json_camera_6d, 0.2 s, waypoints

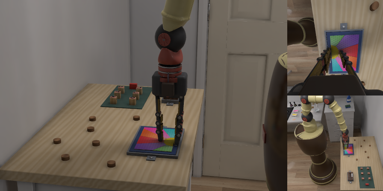R 72 110 1232, 0 95 31, -98 -5 18, 34. Base. Camera 533, -1 -95 -32
{"arm": {"position": [0.072, 0.110, 1.232], "rotation": [-0.185, 0.304, -0.934, -0.983, -0.053, 0.177], "gripper": 0.034}, "base": [0.000, 0.000, 0.000]}

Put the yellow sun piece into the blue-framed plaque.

{"arm": {"position": [0.072, 0.108, 1.231], "rotation": [-0.185, 0.304, -0.934, -0.983, -0.052, 0.178], "gripper": 0.074}, "base": [0.000, 0.000, 0.000]}
